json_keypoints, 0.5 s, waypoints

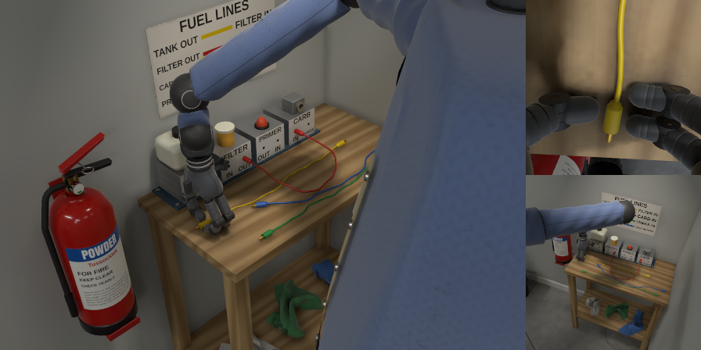R 648 -527 2, -1 -1 -100, -92 40 1, 24, tips 0 -24 159, 15 23 160, -15 22 160. Base. Camera 64 424 919, 34 -75 -57, -92 -39 -4
{"arm": {"points": [649.4, -526.2, 122.3, 668.5, -535.6, 2.2, 628.4, -518.2, 2.4], "thumb": [0.0, -23.8, 158.6], "index": [15.2, 22.7, 160.2], "middle": [-15.2, 22.2, 160.0]}, "base": [0.0, 0.0, 0.000]}

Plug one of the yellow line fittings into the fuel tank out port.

{"arm": {"points": [650.1, -525.0, 120.3, 664.5, -532.5, 0.2, 633.6, -518.8, 0.4], "thumb": [0.0, -19.8, 158.5], "index": [15.2, 15.7, 160.0], "middle": [-15.2, 15.6, 159.9]}}
